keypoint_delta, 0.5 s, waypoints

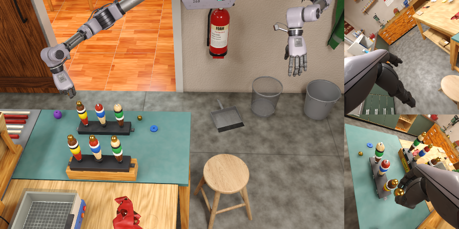R -580 1213 1296, -12 98 16, 59 20 -78, 21, tips 15 28 124, 22 64 125, 5 63 126, -12 42 56, -28 40 51. L 492 1048 1254, 0 100 0, -2 0 100, 96, tips 15 12 123, 26 -105 124, 5 -106 125, -16 -106 122, -40 -102 103. Base. Camera 1482, -3 73 68, 100 5 0

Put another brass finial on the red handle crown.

R501501501508502489491496512t501514496i499494498m500491496r500501500l500501500 L501500501 B429539599
